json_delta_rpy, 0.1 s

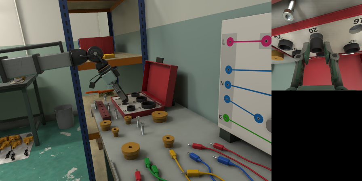R 815 -47 60, 44 -13 -89, 26 96 -1, 31. Camera 611 -871 310, 30 92 -26, 94 -33 -8

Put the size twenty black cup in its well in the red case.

{"arm": {"position": {"x": 0.0, "y": 0.1, "z": -3.1}, "grip": 0.00}}
